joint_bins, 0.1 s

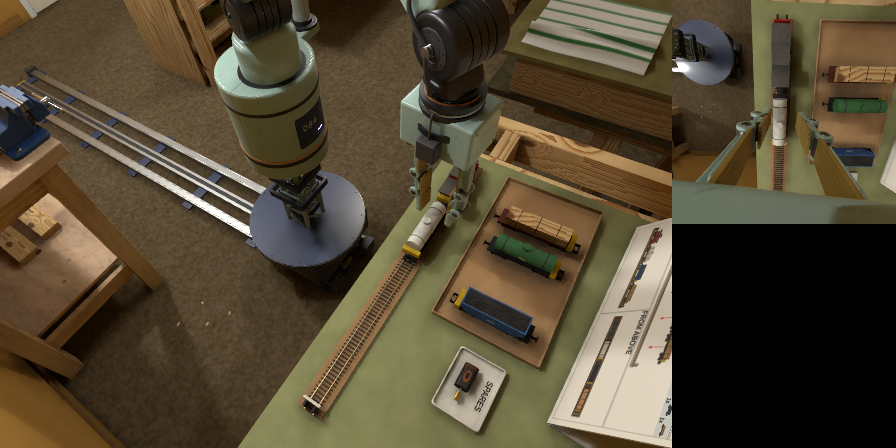R joints 22 27 110 0 43 -106, 668 -262 94, 1 -1 -100, 99 -10 1, 50. Torso joints 154. Camera 849 -725 760, -39 41 -82, 82 56 -11

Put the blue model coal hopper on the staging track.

128 130 123 128 132 142 72 128
